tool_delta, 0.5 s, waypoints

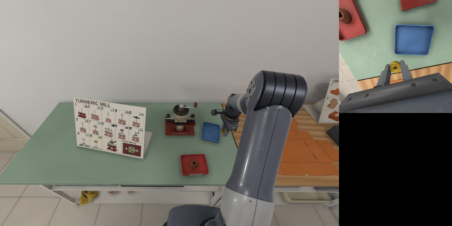R 308 663 502, 1 100 0, -6 0 100, 28. Base. Camera 781, 0 71 70, 100 0 0

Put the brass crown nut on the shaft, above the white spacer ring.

R592553415499501426486 B500500500
